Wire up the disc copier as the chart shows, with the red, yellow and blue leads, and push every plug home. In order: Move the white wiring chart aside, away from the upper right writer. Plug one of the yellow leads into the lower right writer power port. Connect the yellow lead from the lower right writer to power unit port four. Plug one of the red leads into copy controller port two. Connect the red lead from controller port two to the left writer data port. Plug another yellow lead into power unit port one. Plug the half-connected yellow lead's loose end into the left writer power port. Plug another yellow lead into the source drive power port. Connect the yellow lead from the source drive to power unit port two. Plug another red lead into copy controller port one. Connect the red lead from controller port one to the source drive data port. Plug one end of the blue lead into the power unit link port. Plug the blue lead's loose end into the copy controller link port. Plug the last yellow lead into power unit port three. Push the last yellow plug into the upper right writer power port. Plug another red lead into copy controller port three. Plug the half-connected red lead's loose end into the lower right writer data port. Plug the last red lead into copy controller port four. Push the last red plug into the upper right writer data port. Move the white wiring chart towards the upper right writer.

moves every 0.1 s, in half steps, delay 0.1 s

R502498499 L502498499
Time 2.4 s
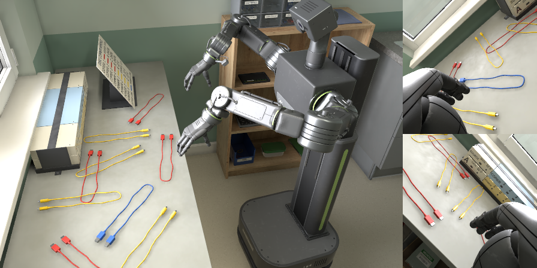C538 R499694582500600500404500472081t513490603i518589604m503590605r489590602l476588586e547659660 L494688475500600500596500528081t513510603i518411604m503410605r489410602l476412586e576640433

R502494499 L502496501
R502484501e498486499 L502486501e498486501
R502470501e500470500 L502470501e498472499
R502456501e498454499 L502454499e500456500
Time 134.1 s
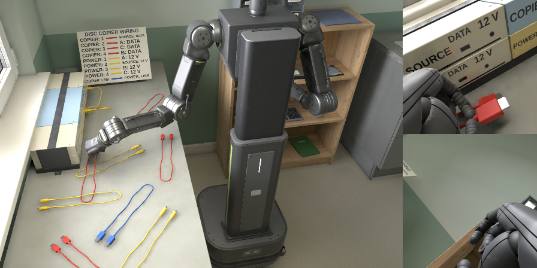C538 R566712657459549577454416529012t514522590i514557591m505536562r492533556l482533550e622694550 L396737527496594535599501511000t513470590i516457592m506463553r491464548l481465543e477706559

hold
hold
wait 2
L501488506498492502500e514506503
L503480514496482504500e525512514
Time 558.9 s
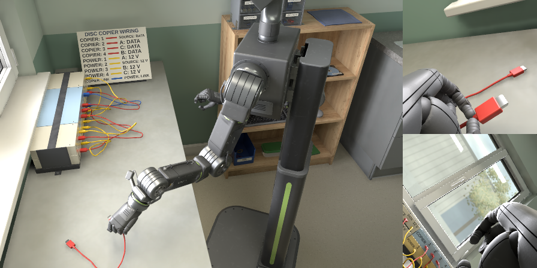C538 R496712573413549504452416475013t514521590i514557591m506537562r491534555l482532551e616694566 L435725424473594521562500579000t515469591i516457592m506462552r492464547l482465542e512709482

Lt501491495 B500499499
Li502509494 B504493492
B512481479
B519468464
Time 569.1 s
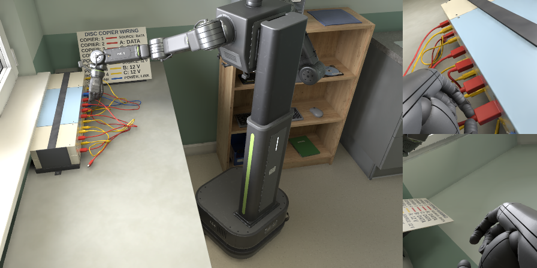C538 R527712676426549545446416502013t514521590i514557591m506537562r491534555l482532551e628694612 L373726604464593500479492597000t512468591i516456593m506462552r492464547l482465542e457669620

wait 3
L494498498500500500500t505485490i504516488m500500501r499500501l500500501
L504500499t503494495i501505494m500501504r500501503
L506500500t502505499i499492498m500502507r500502506l501502504e508494515
Lt502510501i499487499m500501505r500502507l501502506e505490512
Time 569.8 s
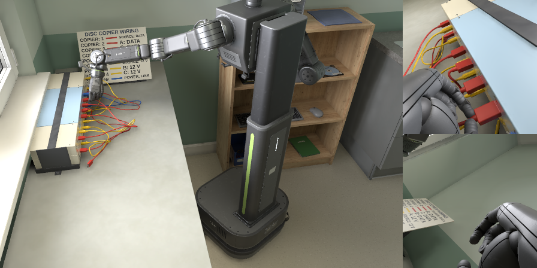C538 R526712676426549545446416502013t514521590i514557591m506537562r491534555l482532551e627694612 L373726604464593500478492597000t512468591i516456592m506462554r491464548l482465543e458669620

L507494498t501511502i498486501
L509490498t500507501i499492501m499500504r500501503
L510480501t500502499i500498500l500500502
L516470502i500501500r500500501
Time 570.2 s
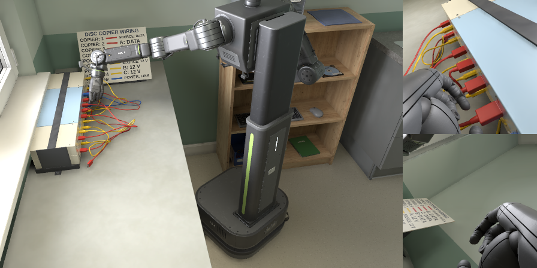C538 R526712676426549545446416502013t514521590i514557591m506537562r491534555l482532551e627694612 L374725604464593500479492597013t514479591i514442592m506464559r492466555l482467549e459668623

L532452505
L550444507
L559450510e560506546
L559466510e556518532
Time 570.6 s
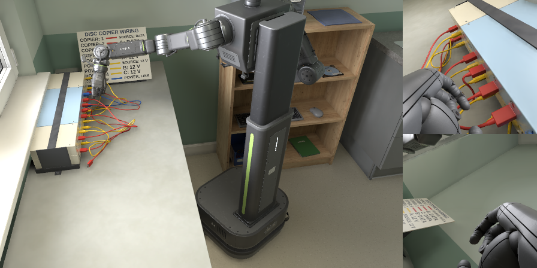C538 R526712676426549545446416502013t514521590i514557591m506537562r491534555l482532551e627694612 L378718605464593501479491597013t514479590i514443592m505464562r492466556l482467550e465666629

L540484507e537518516
Le515510504
hold
hold
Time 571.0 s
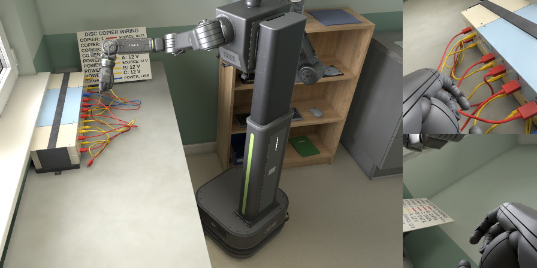C538 R526712676426549545446416502013t514521590i514557591m506537562r491534555l482532551e628694612 L386714607464593500479491597013t514479590i514443592m505464562r492466556l482467550e473669633

L502498499
hold
L502498492498502499500
L496502478495504503500
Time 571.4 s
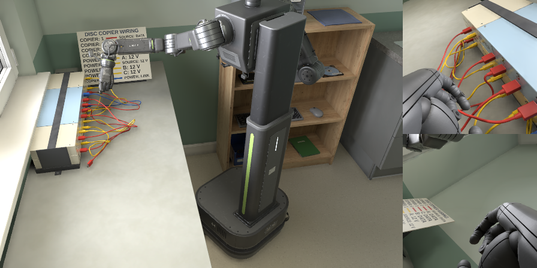C538 R526712676426549545446416502013t514521590i514557591m506537562r491534555l482532551e627694612 L386714606464593500479492597013t514479590i514443592m505464562r492466556l482467550e473669633

L488504459488508507500e504528485
L481504439480514513500e509548474
L476502423471524517500e515566461
L470494411464532519500e523580448
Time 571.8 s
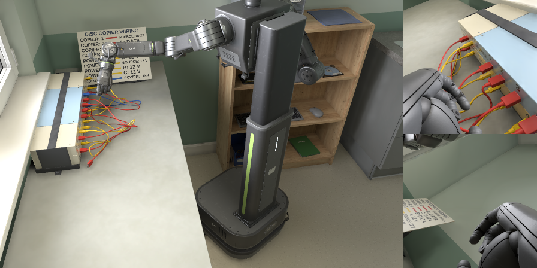C538 R526712676426549545446416502013t514521590i514557591m506537562r491534555l482532551e628694612 L384715600461592496483498599013t514479590i514443592m505464562r492466556l482467550e473673631

L469482409454540523500e528590435
L466466418444550524500e538596421
L468452442434564528500e551600404
L473442476426576527500e562598388
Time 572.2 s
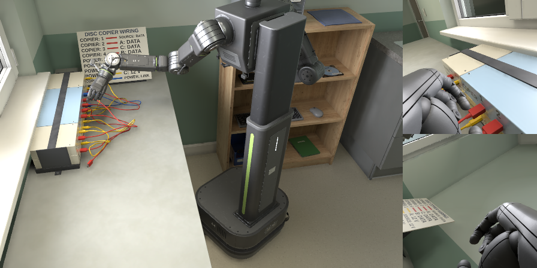C538 R526712676426549545446416502013t514521590i514557591m506537562r491534555l482532551e628694612 L378712584447583483506524597013t514479590i514443592m505464562r492466556l482467550e478689620

L488438522418588527500e574592375
L510446575413600528500e583582363
L545466624414610526500e591566351
L587496661416616525500e597548342
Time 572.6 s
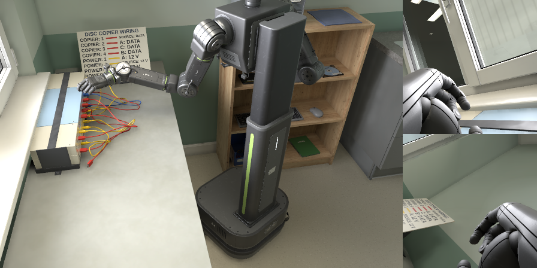C538 R526712676426549545446416502013t514521590i514557591m506537562r491534555l482532551e627694612 L373700585425563480541569560013t514479590i514443592m505464562r492466556l482467550e490705599

L635524680423620523500e600528341
L685550681433622519500e600508341
L726564666446622516500e596488346
L756568639459616512500e590472355
